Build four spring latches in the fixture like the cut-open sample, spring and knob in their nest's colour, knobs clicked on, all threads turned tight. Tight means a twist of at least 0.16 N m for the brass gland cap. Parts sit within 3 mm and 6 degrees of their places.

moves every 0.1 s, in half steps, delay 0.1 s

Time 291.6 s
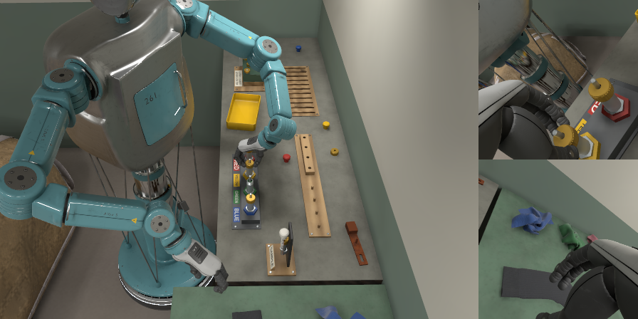C545 R479733384500600500586500450042t515518624i524575626m507576625e389660394 L507761511500600500595500470022t517472624i524435625m506436625e520688565

L500502500500566500500t500473490i498515495m500511495
L500502502500564500500t499471488i498517494m500513494e495490458
L500502502500550500500t497470488i498518494
L500502502500534498500
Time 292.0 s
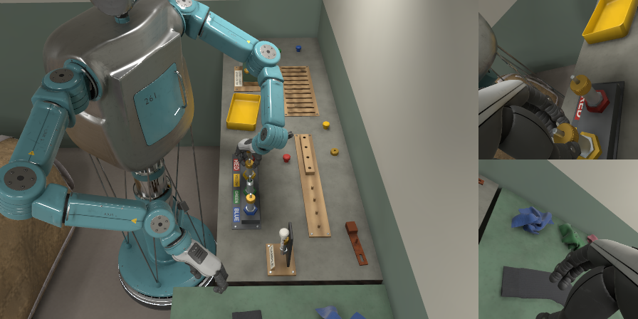C545 R479733384500600500586500450042t515518624i524575626m507576625e389660394 L507761511499600500572500431020t521471624i524434625m506437625e519687555

L500500500500492500500t495470488
hold
hold
L500500500
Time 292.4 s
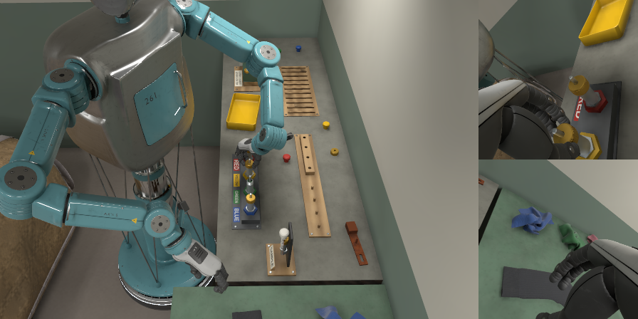C545 R479733385500600500586500450042t515518624i524575626m507576625e390660394 L507761511499600500573500431020t519471624i525434625m506437625e519686555

L500500500500502500500t496470487
L500500500500504500500
L500500502500510500500
L500500502500516498500
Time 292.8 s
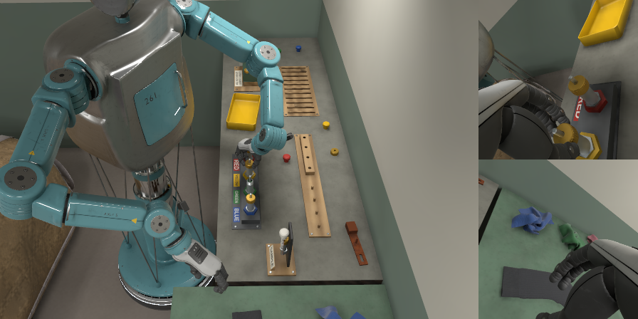C545 R479733384500600500586500450042t515518624i524575626m507576625e389660394 L507761511499600500572500430020t519471624i525434625m506437625e519686554

L500500502500518498500t495470488
L500500502500516500500
L502500502500512500500
L500500500500494500500t494470488
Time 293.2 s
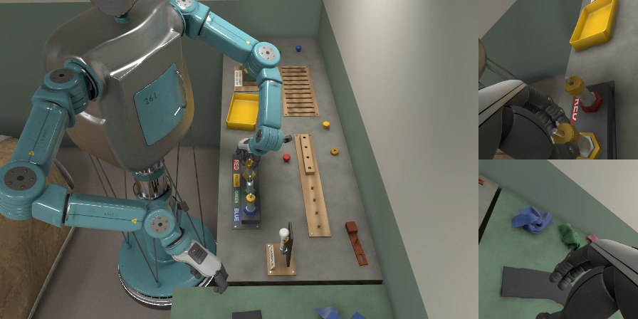C545 R479733384500600500586500450042t515518624i524575626m507576625e389660394 L507761511500600500564500423021t518471624i525434625m506437625e519686553

hold
L502500502500496500500
hold
Lt503471488m500511495
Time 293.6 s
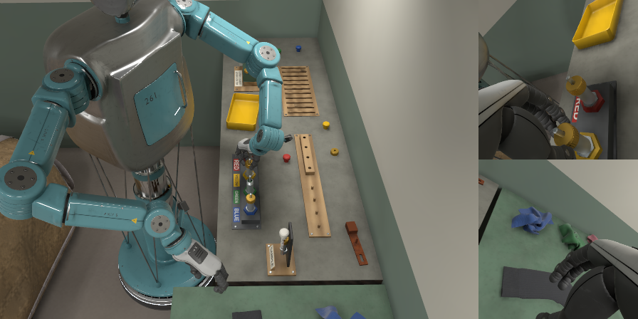C545 R479733384500600500586500450042t515518624i524575626m507576625e389660394 L507761511500600500567500426019t511470623i525434625m506438624e519686554

L502500502500504500500
L504500504500510500500
L504500504500512500500t504471488i496519493
hold
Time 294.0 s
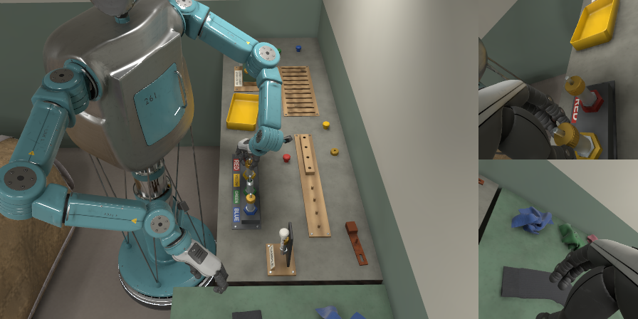C545 R479733384500600500586500450042t515518624i524575626m507576625e389660394 L507761510500600500564500423019t512470623i525434625m506438624e518686553

hold
L504500504500508498500
L506500506500512498500
L506500506500510498500t504471488
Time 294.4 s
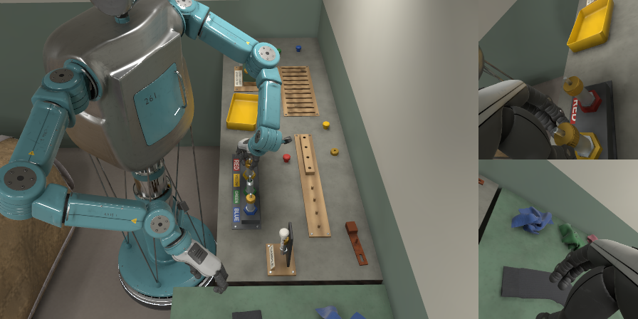C545 R479733384500600500586500450042t515518624i524575626m507576625e389660394 L507761511500600500561500421019t513470623i524434625m506438624e518686553

hold
hold
L502500502500500500500
hold
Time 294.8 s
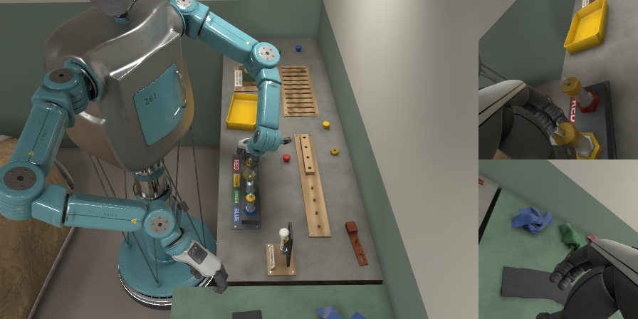C545 R479733384500600500586500450042t515518624i524575626m507576625e389660394 L507761511500600499559499419019t514470624i524434625m506438624e518686552

hold
hold
L500500500500500500500
hold
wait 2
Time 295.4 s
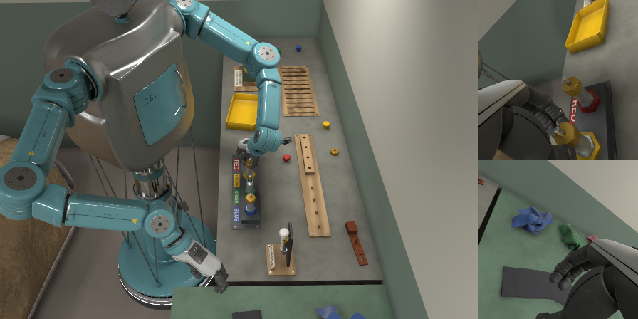C545 R479733384500600500586500450042t515518624i524575626m507576625e390660394 L507761511500600500560500420019t514470624i524434625m506438624e518686552

L500500500500500500500
Lt504470488i497520493m500510496
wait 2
L504500502t503476491i498516495m500508497
L506500506t501490498i499506499m500503499
L506500506502502498500t500501500i500499500m500499500
hold
Lt500501500i500498500m500498500
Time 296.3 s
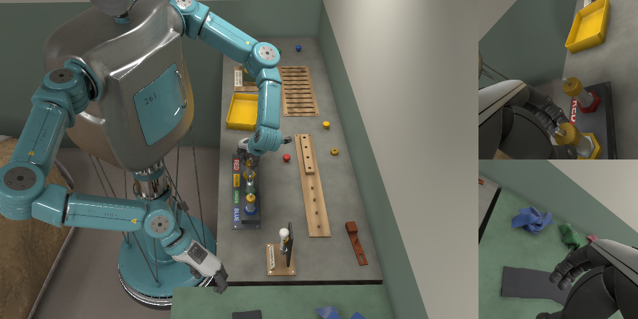C545 R479733384500600500586500450042t515518624i524575626m507576625e389660394 L507761511500600500560500420022t515472624i524433626m506438625e518686553

L502498502500500500500t500501500i500498500m500497500
L502480502t500504500i500495500m500493500
L502456502500498500500t500510500i500491500m500487500
L509432507500490500500i500494500m500488500
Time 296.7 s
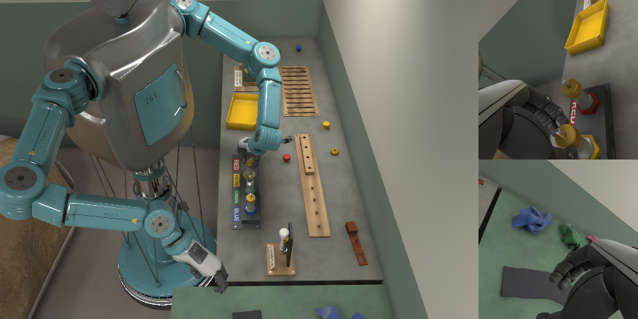C545 R479733384500600500586500450042t515518624i524575626m507576625e390660394 L508759511500600500560500420028t515475624i524430626m506434625e519685553

L517424517500478500500t500505500m500493501
L543438537500448500500m500499500
L567464559500420500500m500501500e522476599
L580490572500404502500m500501500e511484613
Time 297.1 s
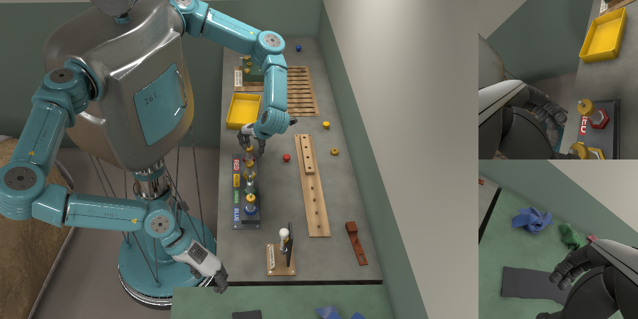C545 R479733384500600500586500450042t515518624i524575626m507576625e389660394 L512746515501600500573499432044t514483624i524424626m506423625e523679562

L584508574498400502500t501500500e499492612
L582520574498398500500e490500605
L582526574500398500500e483500596
L582528574500400500500
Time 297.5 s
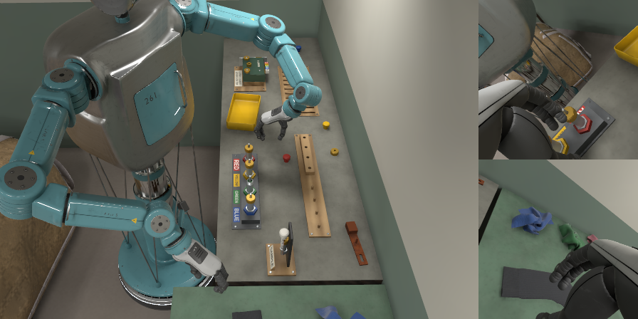C545 R479733384500600500586500450042t515518624i524575626m507576625e389660394 L529746530500600500600500497044t515483624i524424626m506424625e524677585

L584528572500400500500
L582528572500400498500
L582526572500402498500
L582526574500402498500
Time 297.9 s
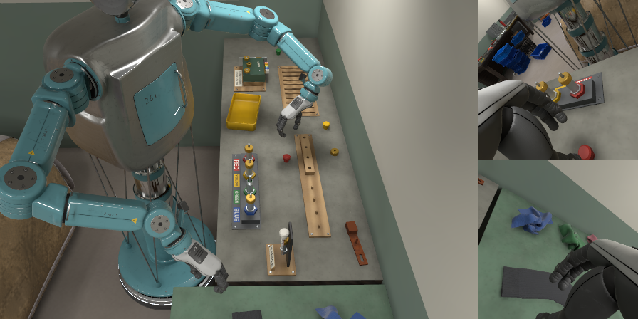C545 R479733384500600500586500450042t515518624i524575626m507576625e390659394 L546752545500600500577500564044t515483624i524424626m506424625e519678601

L582528574500400500500e476494548
L582528574500400500500
L582528572500400498500
L582530570500400498500
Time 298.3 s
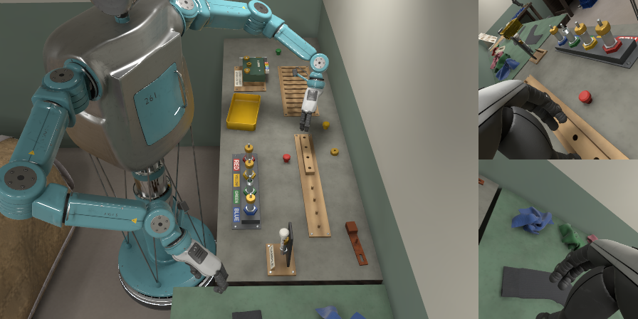C545 R479733384500600500586500450042t515518624i524575626m507576625e389660394 L563757560499600500515500599044t515483624i524424626m506424625e514677611

L580530570500402498500
L577532566500406498500
L571534561500414498500e505506490
L552536544500436498500
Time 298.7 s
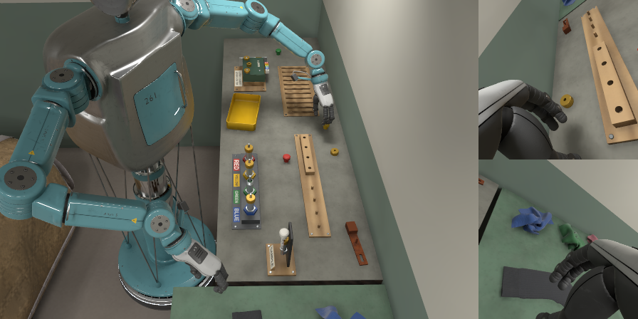C545 R479733384500600500586500450042t515518624i524575626m507576625e389660394 L580763575500600500447500585044t515483624i524424626m506424625e511679614

L534530527500458498500
L515520509502480500500
hold
L500502496
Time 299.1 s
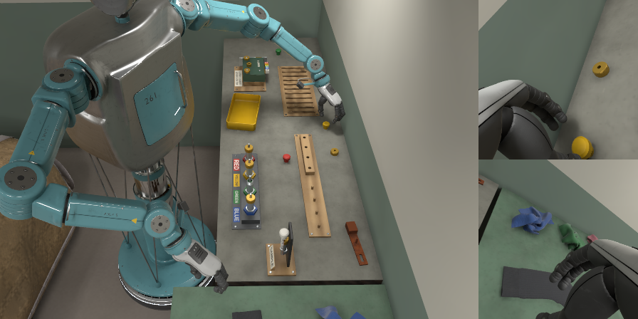C545 R479733384500600500586500450042t515518624i524575626m507576625e390660394 L588769582500600500421500562044t515483624i524424626m506424625e513681611

L500502498
hold
hold
hold
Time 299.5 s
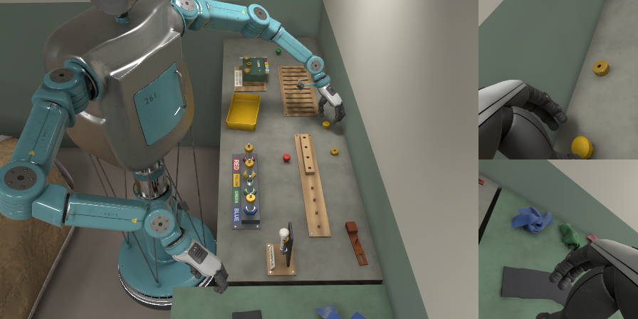C545 R479733384500600500586500450042t515518624i524575626m507576625e390660394 L588769582500600501421500562044t515483624i524424626m506424625e513681610

hold
L494516500t500497500i500504500m500503500
L490532503498500500500t500495500i500506500m500505500
L492540503i500506500m500505500
L498538500t500496500i500507500m500505500
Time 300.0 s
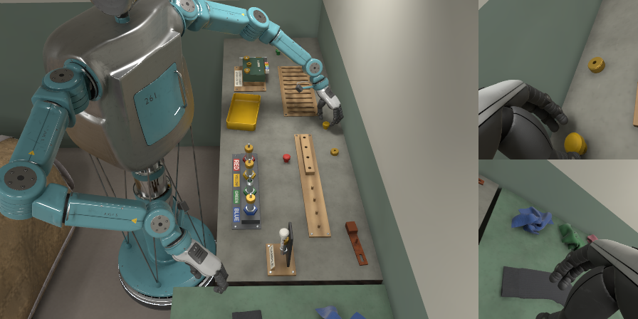C545 R479733384500600500586500450042t515518624i524575626m507576625e390660394 L587773582500600500422500562037t515480624i524428626m506428625e512684610

L500524500t500496500i500507500m500505500
Li500507499m500505500
Lt500496500i500507499m500505500
Lt500496500i500506500m500505500
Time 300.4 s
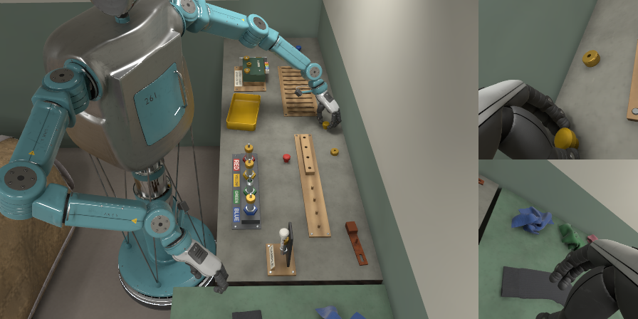C545 R479733384500600500586500450042t515518624i524575626m507576625e390660394 L587777582500600500422500562026t515476624i524437625m506434625e512688606

Lt500501500i500499500m500505500
L500500500t500501500i500499500m500505500
Lt500492499i499505499m500502499
Lt501479494i498511497m500506496
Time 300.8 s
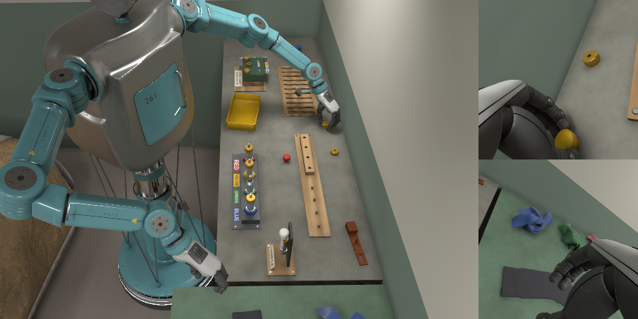C545 R479733384500600500586500450042t515518624i524575626m507576625e390660394 L587777582500600500422500562024t515477625i524437626m506438626e512688606

Lt502477494i498511497m500507496
L500490498t502476493i498512496m499510496
L498468494m499510496
L482450481500502500500
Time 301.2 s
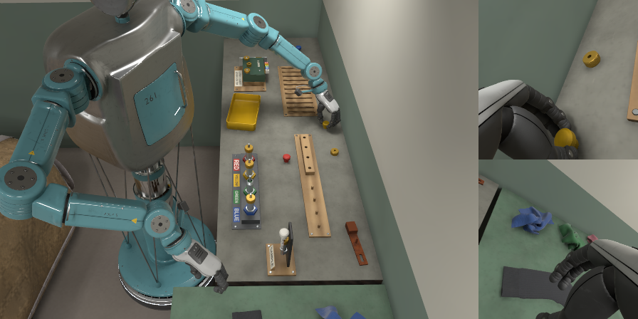C545 R479733384500600500586500450042t515518624i524575626m507576625e390660394 L587776582500600500422500562020t515473624i524439626m506437625e512688607

L457446461500504500500
L442454448500504500500t503476492i497513495m500511495e503420542
L444468450498504500500t503473490i497515494m500512494e508434521
L451480458498504502500t504470489i497516494m499513494e509450507
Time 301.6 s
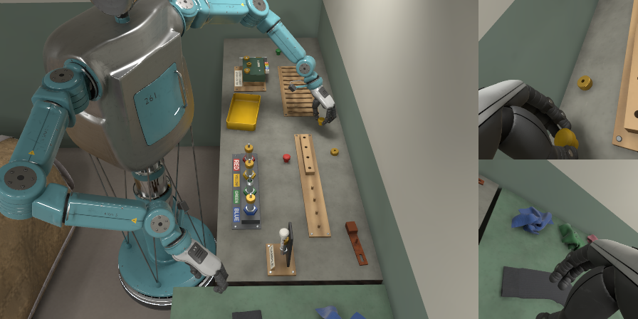C545 R479733385500600500586500450042t515518624i524575626m507576625e390660394 L579766574501600500423501564020t515473624i524439626m506437625e512674616

L451486462500504502500t504469488i497517494m499514494e503468508
L446484454500504502500e487488519
L440482447500504502500i497517493
L435482443500506500500
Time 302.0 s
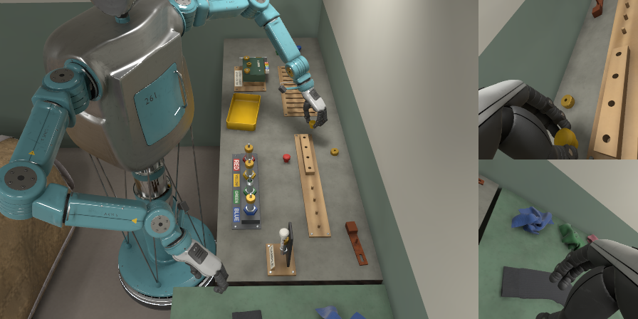C545 R479733384500600500586500450042t515518624i524575626m507576625e390660394 L568762565500600500425500566019t515472624i523439626m506437625e512667619

L429480435500506500500
L422478428498508500500
L420476426498508500500
L418478426500508500500
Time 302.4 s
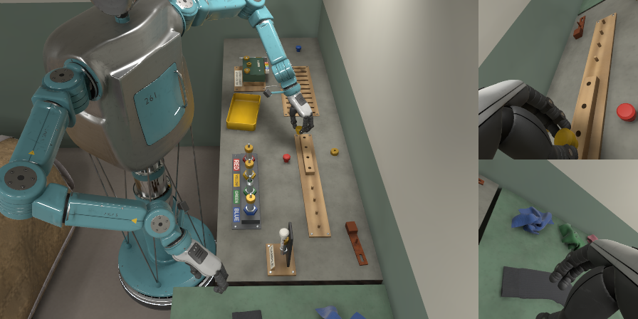C545 R479733384500600500586500450042t515518624i524575626m507576625e390660394 L553758551500600499429501570019t515472624i523439626m506437625e509669622

L418478424500508500500
L418478424500508500500e516514477
L418478424500508502500
L418476424500508502500
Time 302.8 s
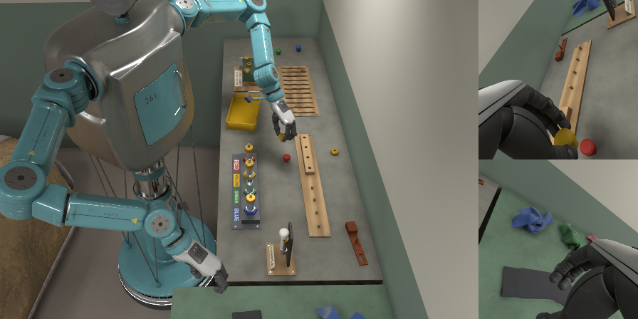C545 R479733385500600500586500450042t515518624i524575626m507576625e390660394 L536753536501600500432501574019t515472624i523439626m506437625e510672620

L416476424500508500500
L416478426500508500500
L420480428500508500500
L427480434500506502500e521532436
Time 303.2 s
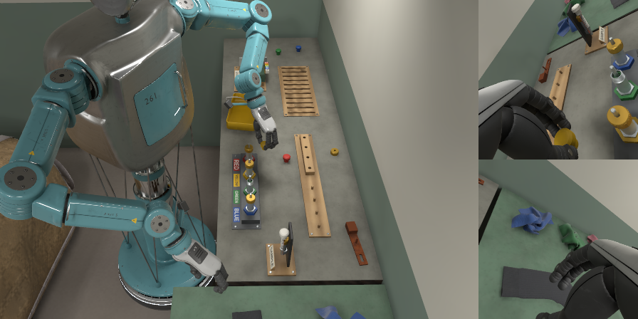C545 R479733384500600500586500450042t515518624i524575626m507576625e389660394 L518748521500600500437500577019t515472624i523439626m506437625e514678611

L444484448500506502500e518522444
L461488465e511514459
L480496481e506508477
L494498494
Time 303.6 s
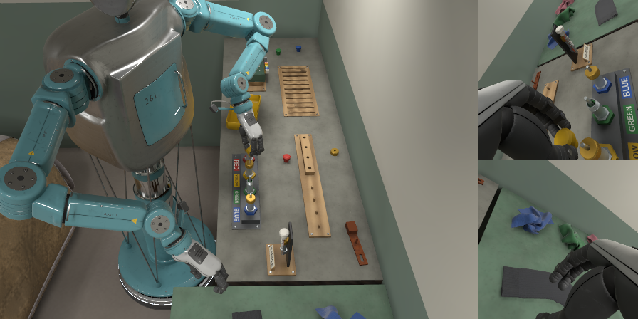C545 R479733384500600500586500450042t515518624i524575626m507576625e389660394 L508745511500600500439500579019t515472624i523439626m506437625e518683599

hold
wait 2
L500502500
L500506500498500500500
L500510500496500502500
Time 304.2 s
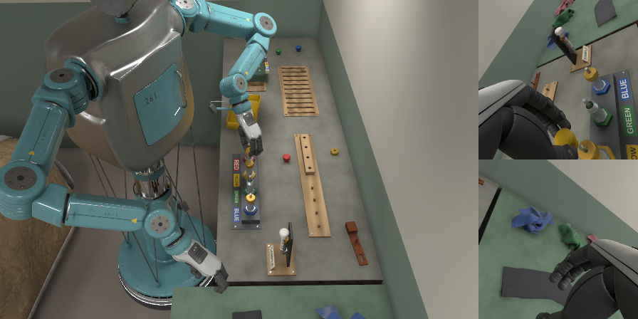C545 R479733384500600500586500450042t515518624i524575626m507576625e389660394 L507745511500600500439500579019t515472624i523439626m506437625e518683598

L500512500496500502500
L502512500496500502500
L500512500496500502500
L500512500498500502500
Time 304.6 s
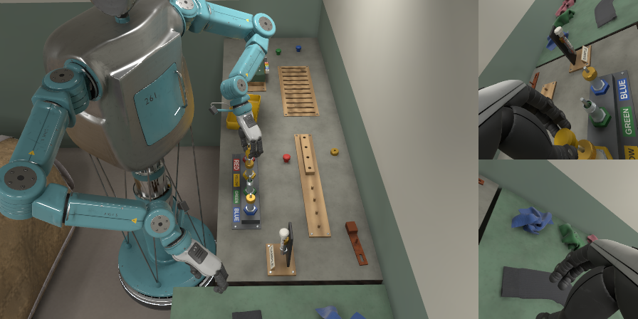C545 R479733384500600500586500450042t515518624i524575626m507576625e389660394 L507748510498600497439501579019t515472624i523439626m506437625e517684600

L500512500
L500512500
L500512500
L500512500
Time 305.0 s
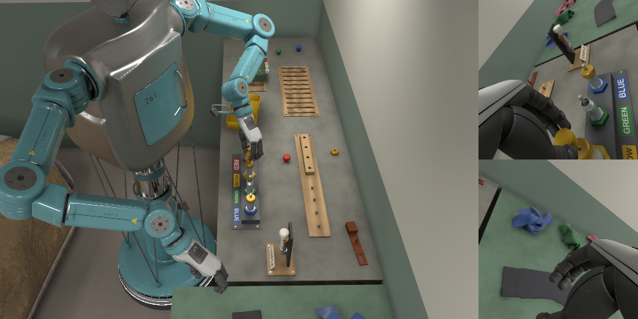C545 R479733384500600500586500450042t515518624i524575626m507576625e389660394 L507750511497600497439501579019t515472624i523439626m506437625e517685600

L500512500
L500512500
hold
hold
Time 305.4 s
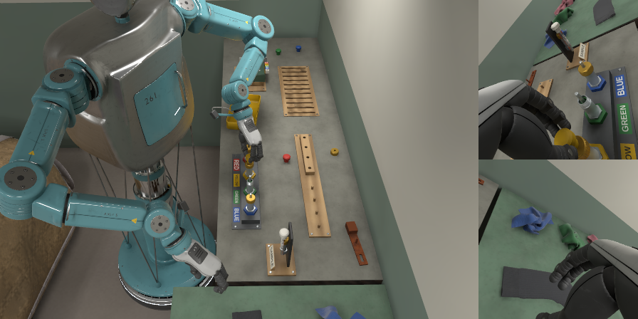C545 R479733384500600500586500450042t515518624i524575626m507576625e389660394 L507753511497600497439501579019t515472624i523439626m506437625e516686600

L500504500
L500508500
L500514500
L500520502
L500524502
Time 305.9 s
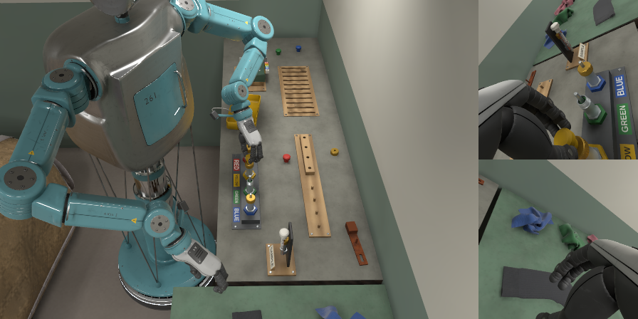C545 R479733385500600500586500450042t515518624i524575626m507576625e389660394 L507753510497600496439502579019t515473624i523439625m506438625e516687600

L500526504
L500528504
hold
hold
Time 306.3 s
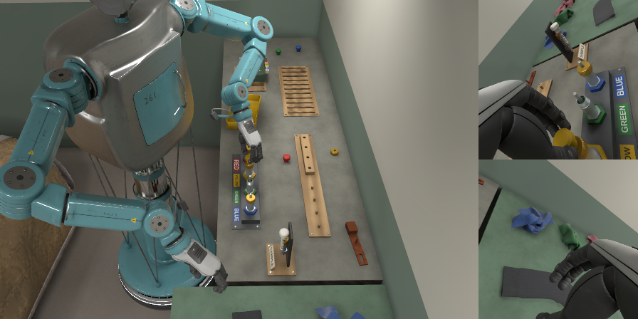C545 R479733385500600500586500450042t515518624i524575626m507576625e390660394 L507754510498600496439502580019t515473624i523440625m506439624e516687600

hold
L500518504
L500510504
L500502502
L500494502
L500492502
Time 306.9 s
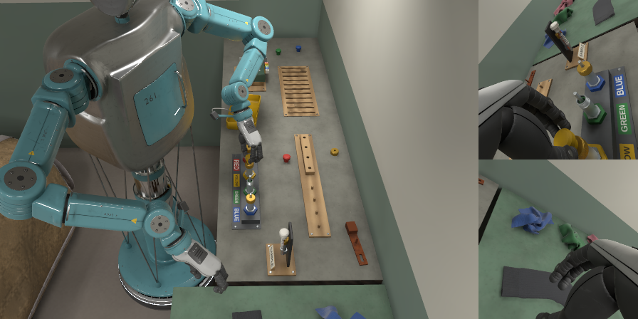C545 R479733384500600500586500450042t515518624i524575626m507576625e389660394 L507753510497600496439501579019t515473624i523440625m506438624e516687600

L500492500
hold
hold
hold
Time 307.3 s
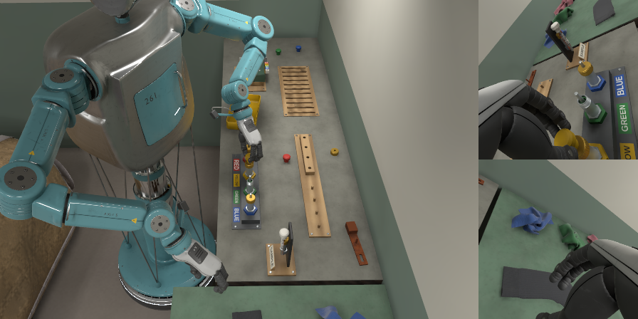C545 R479733384500600500586500450042t515518624i524575626m507576625e389660394 L507752511497600497439501579020t515473624i523440625m506438625e516687600

L500502500500498500500t502483495i499508497m500507497
L500506500500496500500t500501500i500501500m500501500
Li500499500m500499500
Lt500501500i500498500m500498500
Lt500501500i500498500m500498500
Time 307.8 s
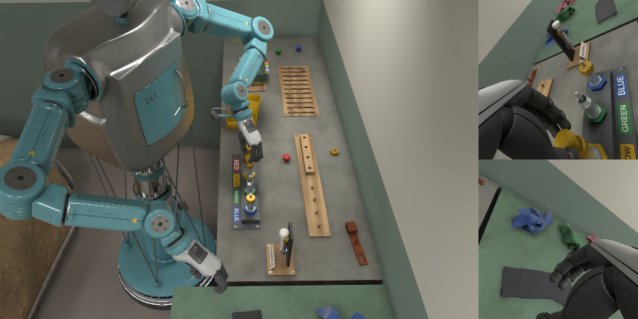C545 R479733384500600500586500450042t515518624i524575626m507576625e389660394 L507753510497600496438501578023t515476624i524439626m507437625e516687600

L500498500t500502500i500497500m500497500
L500482500t500505500i499492500m500493500e508486499
L504464502t500502500i500493500m500494500
L525458512t501500500
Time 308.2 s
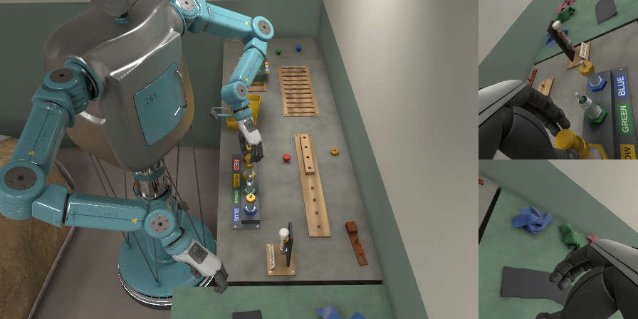C545 R479733384500600500586500450042t515518624i524575626m507576625e389660394 L507752510497600496438501578029t515478624i524434626m507433625e516686600

L550464522500498500500t500498500
L575480532500496500500
L591496537502496500500
L599508540502496500500
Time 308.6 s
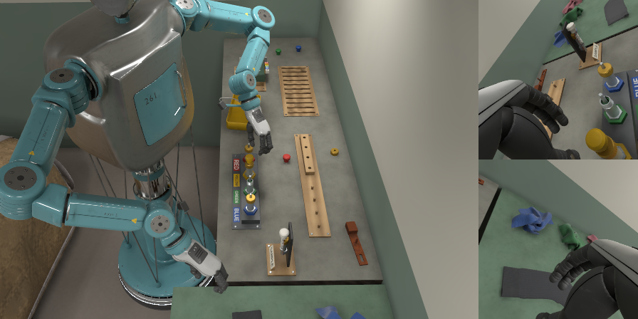C545 R479733384500600500586500450042t515518624i524575626m507576625e389660394 L516745514497600497437501577033t515478624i524430626m507429625e517679605

L599514540
L598516542500496498500e497476516
L596518543502496498500
L597518540502496498500
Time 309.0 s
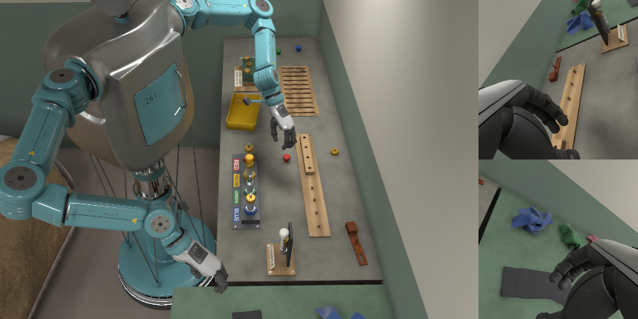C545 R479733384500600500586500450042t515518624i524575626m507576625e389660394 L537747523498600497435500576033t515477624i524430626m507429625e516673611

L597520540502496498500
L597520540502496498500
L595520541502496498500
L595522541500496498500
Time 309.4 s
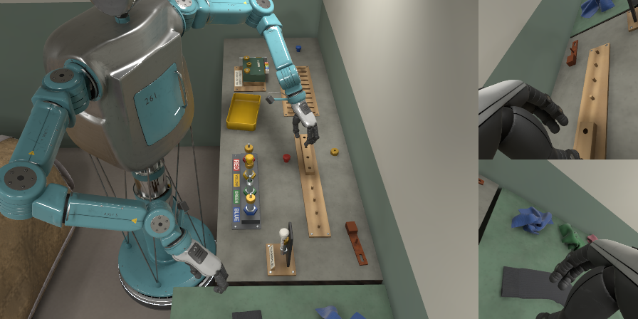C545 R479733384500600500586500450042t515518624i524575626m507576625e389660394 L557751531499600499433500574033t515477624i524430626m507429625e517671610

L595528539500496500500
L593536539502496498500
L589544537502496498500
L575558532
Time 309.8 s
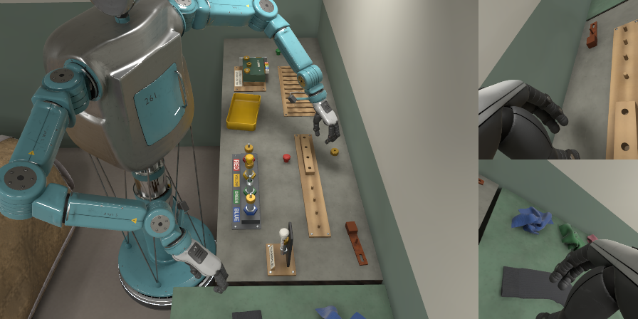C545 R479733384500600500586500450042t515518624i524575626m507576625e389660394 L579758540499600499431500572033t515477624i524430626m507429625e520674601

L560566525502498498500
L535564517502498498500
L515552509
L504528502
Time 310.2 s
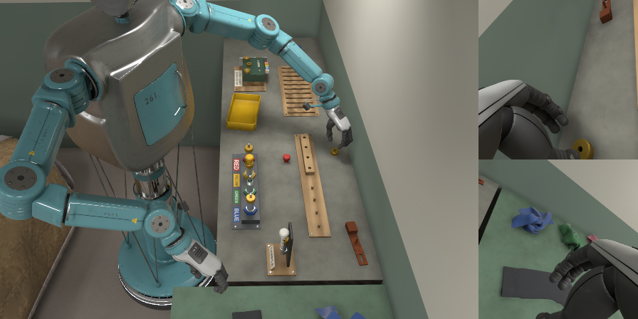C545 R479733384500600500586500450042t515518624i524575626m507576625e389660394 L589769545500600500430500571033t515477624i524430626m507429625e520684592

L500510500
hold
hold
L500516500
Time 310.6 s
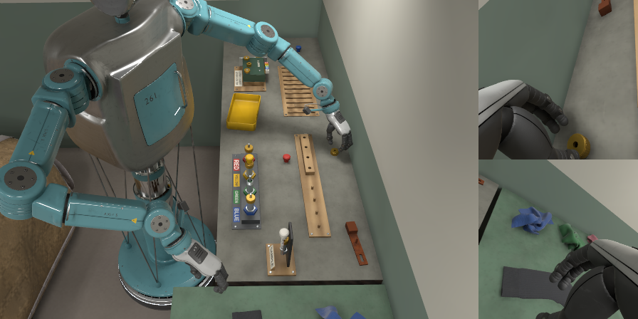C545 R479733384500600500586500450042t515518624i524575626m507576625e389660394 L590772545500600500429500571033t515477624i524430626m507429625e519687589

L500530502
L498538500
L500532500
L498522500
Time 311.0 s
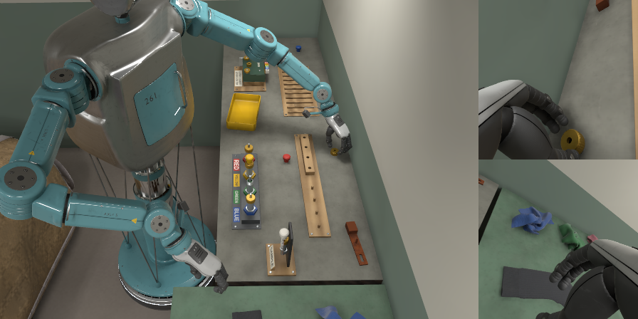C545 R479733384500600500586500450042t515518624i524575626m507576625e389660394 L590777545500600500429500571033t515477624i524430626m507429625e518691585

hold
hold
hold
Lt500495500i500506500m500505500
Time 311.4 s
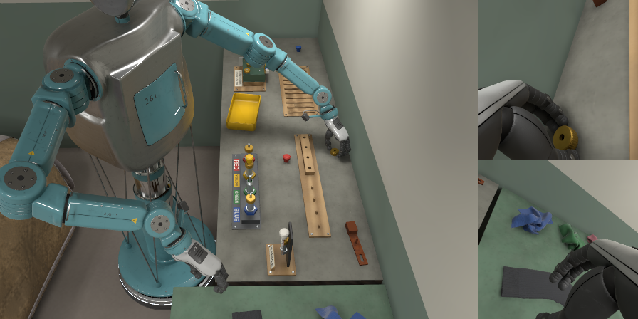C545 R479733384500600500586500450042t515518624i524575626m507576625e389660394 L590780545500600500429500571033t515477624i524430626m507429625e517694582

hold
Lt500495500i500506500m500505500
Lt500501500i500501500m500505500
Lt500496499i500503499m500501499
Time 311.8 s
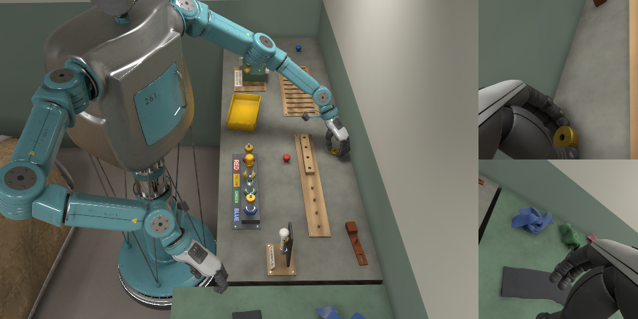C545 R479733384500600500586500450042t515518624i524575626m507576625e389660394 L590780545500600500429500571026t515474625i524434626m507433625e517694582

Lt501491498i499504499m500502499
Lt501486497i499506498m500503498
Lt501488497
Lt501488497i499507498m499506498
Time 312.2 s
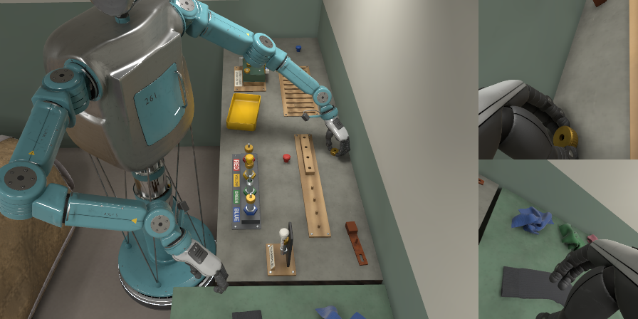C545 R479733384500600500586500450042t515518624i524575626m507576625e389660394 L590780545500600500429500571023t515473624i524435625m507434625e517694582

hold
hold
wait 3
L498476496500498500500
L493456492500496500500
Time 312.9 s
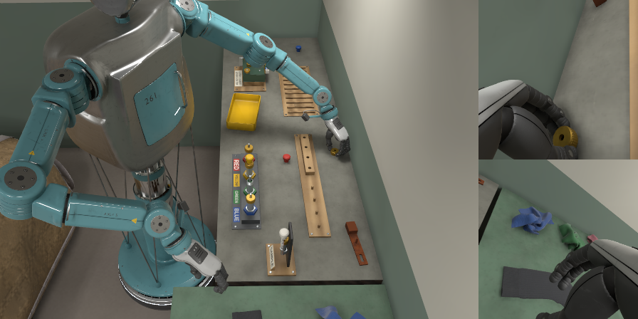C545 R479733384500600500586500450042t515518624i524575626m507576625e389660394 L590780545500600500429500571023t515473624i524435625m506434625e517694582

L483456489500494500500e520438555
L473470482500490500500e521438534
L466478481500488502500
L464478479498488502500
